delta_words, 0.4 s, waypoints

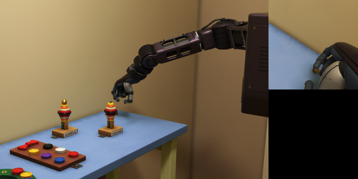R -37 364 1407, -6 100 -8, -72 1 69, 15, tips 14 20 91, 14 59 92, 6 37 62, -8 34 54, -18 33 48. Camera 424, 0 22 98, 100 -2 0

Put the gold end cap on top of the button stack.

R left 16 down 34 away 59 tipaway 2 cw 2 tipright 1 close 1t500500500m500500500r500500501l500500501
